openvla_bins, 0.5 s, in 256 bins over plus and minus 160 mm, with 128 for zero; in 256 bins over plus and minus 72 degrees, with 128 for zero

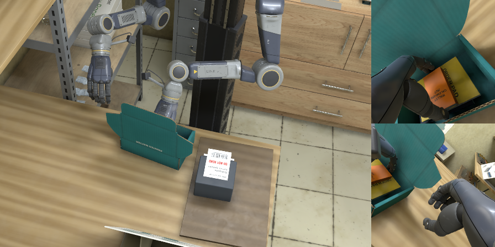R -264 -91 1654, -2 80 60, 4 60 -80, 28, tips 15 25 124, 21 69 125, 4 68 125, -12 69 121, -28 71 109. L -94 40 1674, -6 67 74, 37 -67 64, 91, tips 15 4 124, 24 -101 125, 7 -102 126, -10 -43 56, -22 -42 51. Base. Camera 2174, 6 -67 -74

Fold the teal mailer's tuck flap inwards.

128 128 128 128 128 128 75 128 128 128 128 128 128 128 128 128 128 128 128 128 128 128 163 95 82 132 119 129 245 128 129 128 128 128 128 128 130 128 128 130 132 128 129 131 128 128 128
